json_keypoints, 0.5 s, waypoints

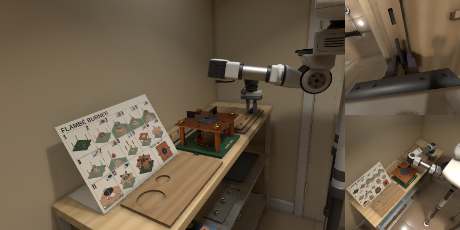R 547 -265 43, 0 0 -100, 100 1 0, 24. Base. Camera 176 1033 482, 56 -77 -31, -82 -56 -10
{"arm": {"points": [547.1, -264.9, 163.1, 525.1, -265.0, 43.1, 569.5, -264.7, 43.2]}, "base": [0.0, 0.0, 0.000]}

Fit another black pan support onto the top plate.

{"arm": {"points": [547.9, -264.1, 162.9, 537.1, -264.9, 43.0, 557.5, -264.8, 42.9]}}
